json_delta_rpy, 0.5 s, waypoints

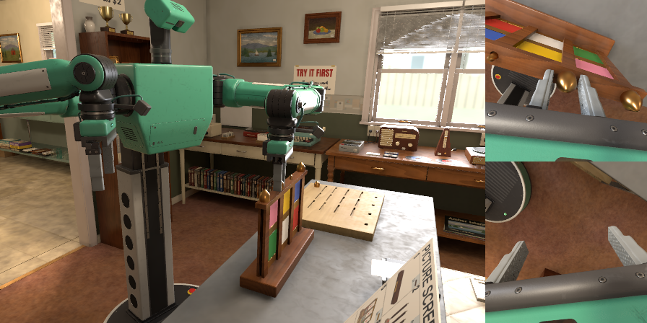R 436 -412 319, 0 0 -100, 82 -58 0, 110. L 607 -26 250, 0 0 -100, 43 -90 0, 34. Base. Camera 1106 -704 527, -66 71 -25, 73 68 1

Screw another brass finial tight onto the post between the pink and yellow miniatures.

{"right": {"position": {"x": 0.3, "y": 0.1, "z": 1.2}}, "left": {"position": {"x": 0.4, "y": 0.0, "z": 2.0}, "rotation": {"roll": 0.0, "pitch": -0.1, "yaw": 16.2}}, "base": {"forward": 0.1, "left": -0.1, "turn_left": 0.0}}
